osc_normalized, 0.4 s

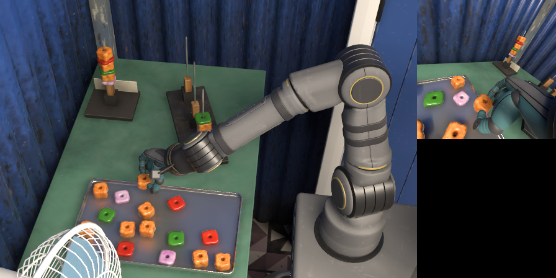R 504 -3 826, 34 22 -91, 54 -84 0, 15, tips 14 20 90, 14 57 92, 6 37 56. Base. Camera 260 753 1814, 10 -67 -74, -99 -14 0

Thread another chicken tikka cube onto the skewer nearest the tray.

[-0.001, 0.000, 0.163, -0.003, 0.002, 0.158, 0.99, 0.000, 0.000, 0.000, 0.004, -0.006, -0.002, 0.000, 0.000, -0.009, 0.000, 0.000, 0.000]
